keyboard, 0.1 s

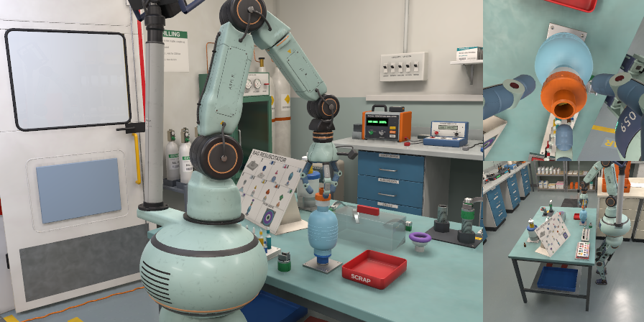R 235 321 1235, 0 100 0, -85 0 -52, 59, tips 0 -38 147, 33 18 147, -32 19 146. Base. Camera 1342, -1 18 98, 100 3 0

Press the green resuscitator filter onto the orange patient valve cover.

> d10 r14 w7 i1 q1 l1 x8 thumb 0 -3 -1 index 1 2 -1 middle -2 1 -1
